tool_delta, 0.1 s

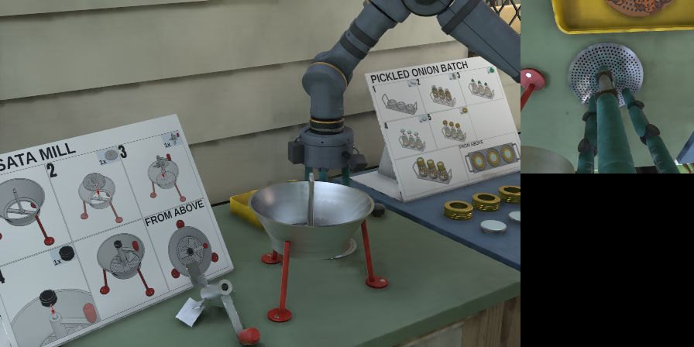R 122 581 1311, 1 100 -1, 21 1 98, 46. Base. Camera 616, 0 34 94, 100 0 0

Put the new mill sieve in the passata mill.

R501500511500501500500
